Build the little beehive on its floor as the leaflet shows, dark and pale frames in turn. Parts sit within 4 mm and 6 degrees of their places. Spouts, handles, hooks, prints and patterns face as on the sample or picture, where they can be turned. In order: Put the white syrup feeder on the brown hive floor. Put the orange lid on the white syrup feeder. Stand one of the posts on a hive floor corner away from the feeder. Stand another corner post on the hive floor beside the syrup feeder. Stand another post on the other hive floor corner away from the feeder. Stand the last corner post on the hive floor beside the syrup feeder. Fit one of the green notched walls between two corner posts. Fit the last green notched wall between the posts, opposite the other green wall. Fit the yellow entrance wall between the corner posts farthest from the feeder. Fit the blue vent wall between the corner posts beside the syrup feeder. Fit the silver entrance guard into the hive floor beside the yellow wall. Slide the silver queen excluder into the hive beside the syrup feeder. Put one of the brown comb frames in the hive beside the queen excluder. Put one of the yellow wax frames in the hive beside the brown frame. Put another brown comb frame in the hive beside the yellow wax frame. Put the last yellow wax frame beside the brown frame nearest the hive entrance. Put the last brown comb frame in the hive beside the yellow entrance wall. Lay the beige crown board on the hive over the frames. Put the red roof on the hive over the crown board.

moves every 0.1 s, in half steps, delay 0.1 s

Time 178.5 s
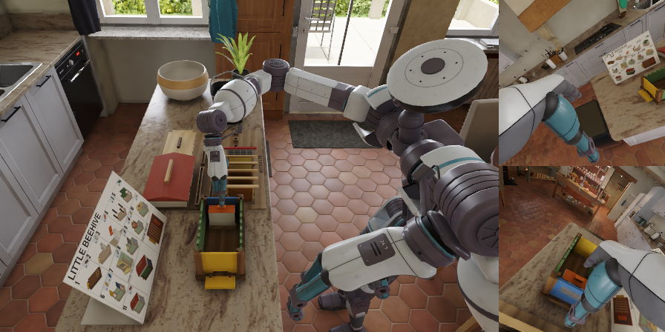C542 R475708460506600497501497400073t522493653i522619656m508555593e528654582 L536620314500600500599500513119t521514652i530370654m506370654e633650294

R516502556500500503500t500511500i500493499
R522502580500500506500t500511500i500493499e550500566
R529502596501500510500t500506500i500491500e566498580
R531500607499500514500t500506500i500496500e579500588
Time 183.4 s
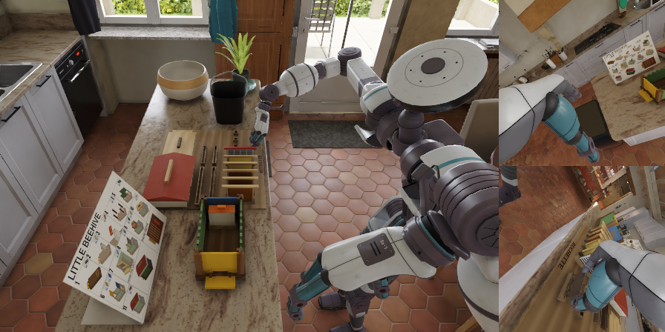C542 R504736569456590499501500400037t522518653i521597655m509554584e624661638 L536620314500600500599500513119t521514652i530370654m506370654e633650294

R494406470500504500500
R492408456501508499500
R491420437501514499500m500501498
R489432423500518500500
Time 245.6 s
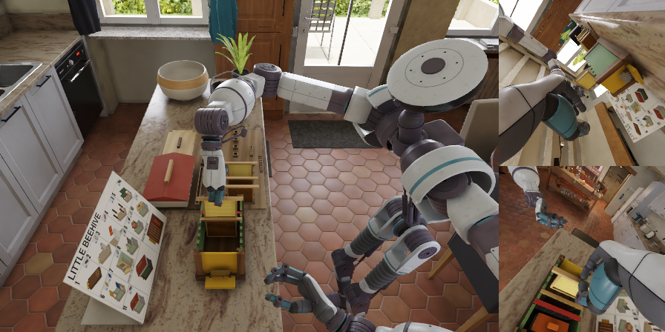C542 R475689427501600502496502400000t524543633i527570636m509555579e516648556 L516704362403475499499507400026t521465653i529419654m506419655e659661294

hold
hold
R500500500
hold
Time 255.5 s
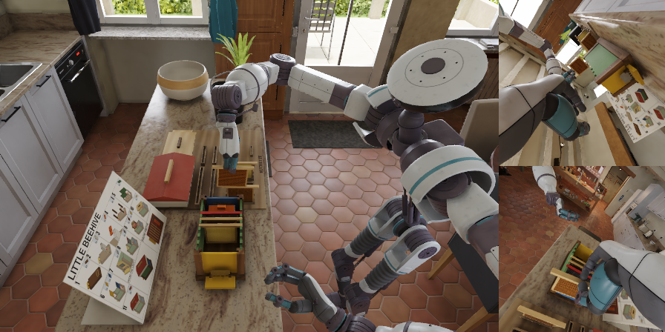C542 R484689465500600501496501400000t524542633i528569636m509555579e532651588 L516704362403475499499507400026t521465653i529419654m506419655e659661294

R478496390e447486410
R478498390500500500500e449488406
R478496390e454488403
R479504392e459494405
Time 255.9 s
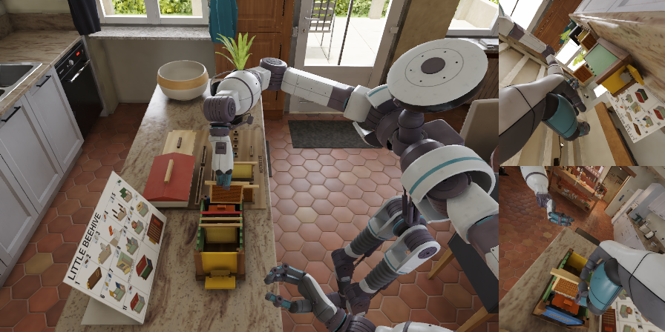C542 R479687440501600501497501400000t524542633i528569636m509555579e519648565 L516704362403475499499507400026t521465653i529419654m506419655e659661294

R480506402e467492411
R483514420
R488516446
R494522473
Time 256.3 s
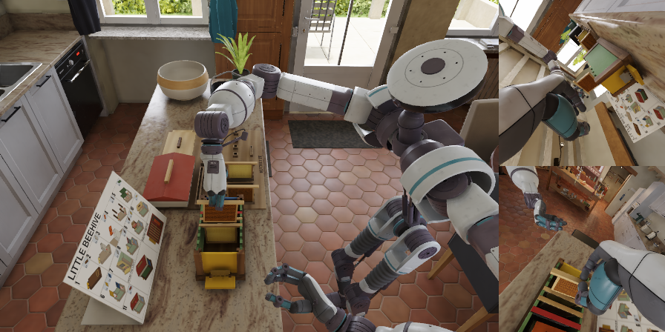C542 R475688423501600502497502400000t524542633i528569636m509555579e514647552 L516704362403475499499507400026t521465653i529419654m506419655e659661294

R498518491
hold
hold
hold
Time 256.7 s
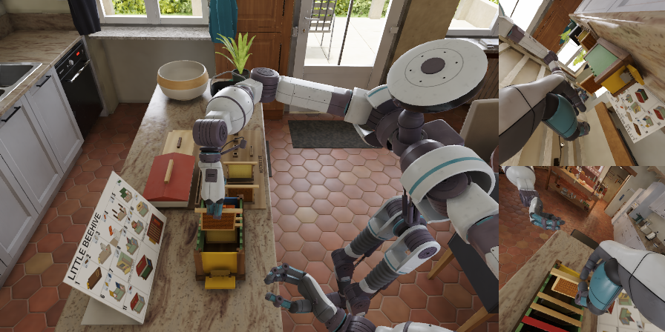C542 R475692419501600501496501400000t524542633i528569636m509555579e513649548 L516704362403475499499507400026t521465653i529419654m506419655e659661294

hold
R500500500499502496500
R497498500499504490500
R496498501499506487500
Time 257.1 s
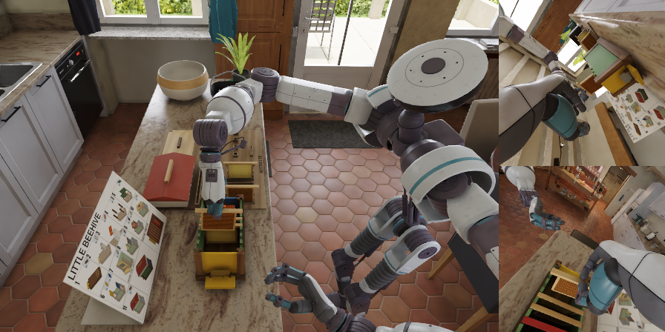C542 R475692419501600501496501400000t524542633i528569636m509555579e513649548 L516704362403475499499507400026t521465653i529419654m506419655e659661294

R497500500499506490500
R500506500499504493500
R500512500
R500522500
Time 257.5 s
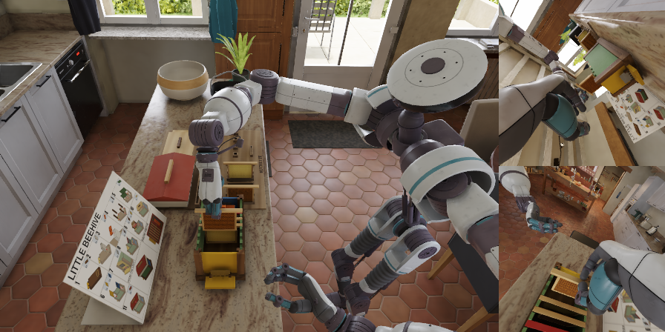C542 R475692419508600500492501400000t524542633i528569636m509555579e513651548 L516704362403475499499507400026t521465653i529419654m506419655e659661294

R500530500
R500542500e500514503
R500550500
R500560500
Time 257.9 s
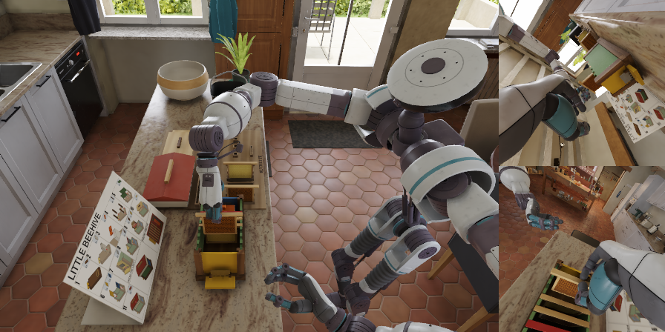C542 R475698419509600500492501400000t524542633i528569636m509555579e513654548 L516704362403475499499507400026t521465653i529419654m506419655e659661294

R501566501
R500562500
R500552500e501520504
R500538500
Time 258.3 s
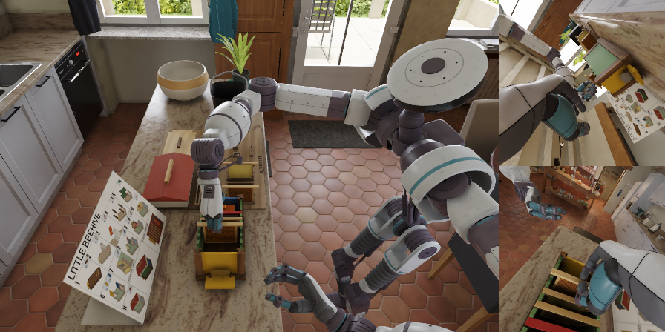C542 R475712419509600500492501400000t524542633i528569636m509555579e513661548 L516704362403475499499507400026t521465653i529419654m506419655e659661294

R500522500
R500512500
hold
hold
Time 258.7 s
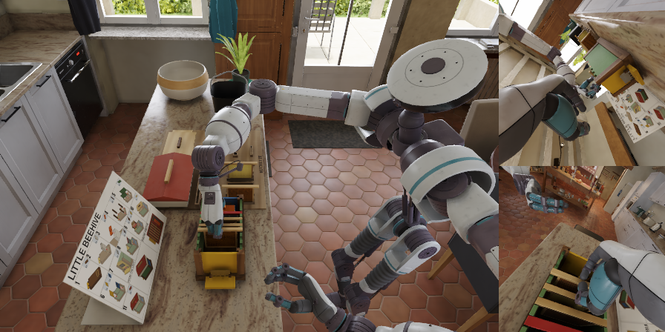C542 R475716419509600500492501400000t524542633i528569636m509555579e513662549 L516704362403475499499507400026t521465653i529419654m506419655e659661294

hold
R500500500
R500502500
R500506500
R499508501
R499510501
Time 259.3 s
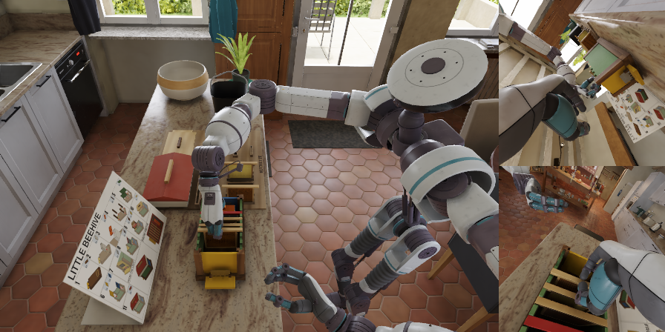C542 R475717419509600500492501400000t524542633i528569636m509555579e513663549 L516704362403475499499507400026t521465653i529419654m506419655e659661294

R500510500
R500510500
R500508500
R500506500
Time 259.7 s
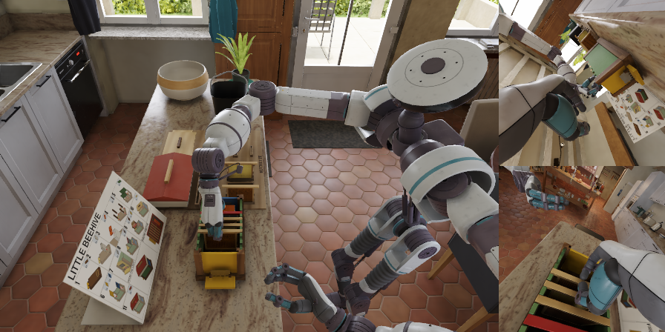C542 R474719419509600500492501400000t524542633i528569636m509555579e513664549 L516704362403475499499507400026t521465653i529419654m506419655e659661294

hold
hold
Rt501503499i500497498
R500500500t501500500i500499500
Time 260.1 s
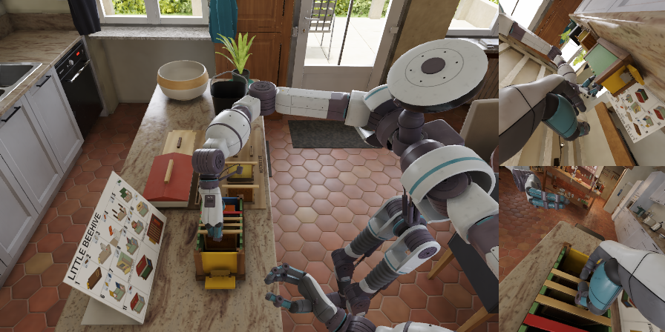C542 R474719419509600500492501400000t524542633i528569636m509555579e513664549 L516704362403475499499507400026t521465653i529419654m506419655e659661294

Rt500499500i500501500
hold
R500498500t500498500i500502500
R500496500t500498500i500502500
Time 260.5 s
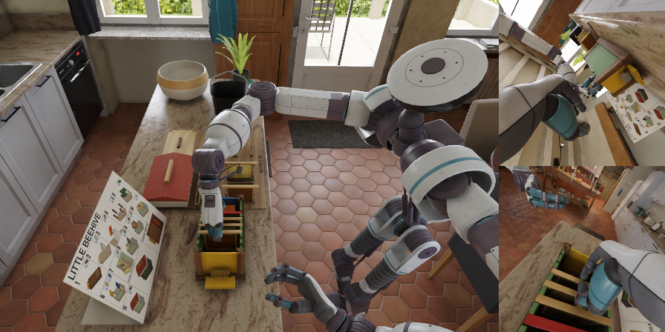C542 R474719419509600500492501400000t524542633i527569636m509555579e513664549 L516704362403475499499507400026t521465653i529419654m506419655e659661294

R500490500t500494500i499505500m500500501
R500484500i499508499m500499507
R500480500t500497500m500500507
R501478501t500501500m500500507
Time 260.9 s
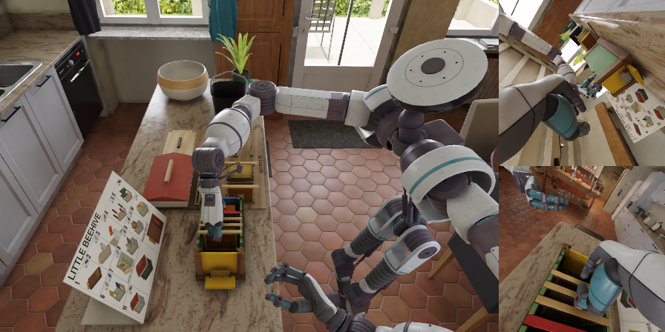C542 R474718419509600500492501400007t524537633i527575636m509555581e513664549 L516704362403475499499507400026t521465653i529419654m506419655e659661294

R501476507m500500507
R502474517t500501500m500499506e504480516
R507480543m500500504
R510486570
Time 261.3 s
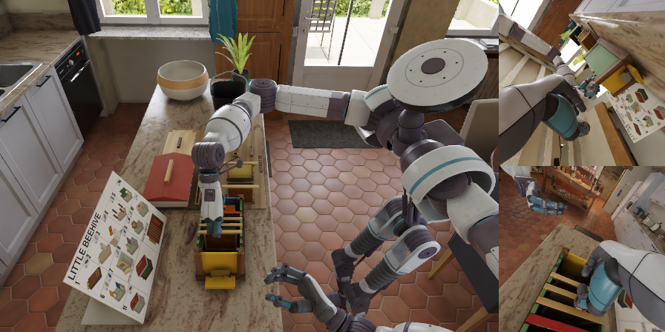C542 R475713420509600500492501400008t524538633i526579635m509554591e513661550 L516704362403475499499507400026t521465653i529419654m506419655e659661294

R515492595501498501500m500500501e532498585
R517498610500498503500e540498596
R518502617500498503500e548502602
R519508618501498501500e551510600
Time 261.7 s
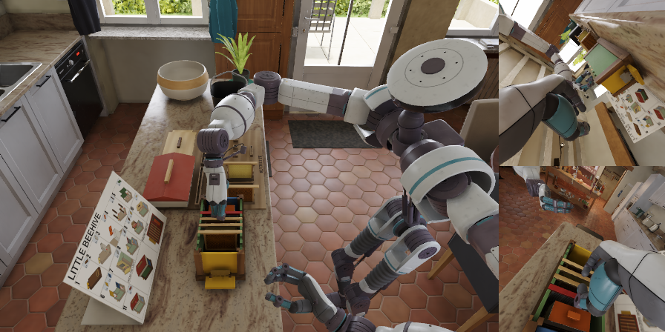C542 R478711441507600500493500400008t524538633i526579635m509554593e521660572 L516704362403475499499507400026t521465653i529419654m506419655e659661294

R518506617501498501500e556508596
R518510617501498501500e561508593
R518510617500498503500e566508589
R518510617500498503500e570508585
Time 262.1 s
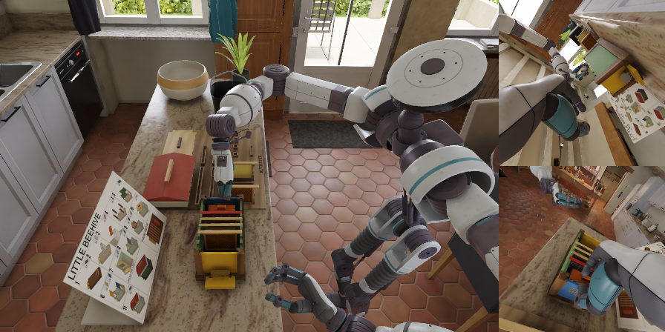C542 R481712465504600500494500400008t524538633i526579635m509554593e534662591 L516704362403475499499507400026t521465653i529419654m506419655e659661294

R519512618501498501500e572508581
R518508617501498501500e573504577
R518512617501498501500e576506571
R518514614501498501500e578506567
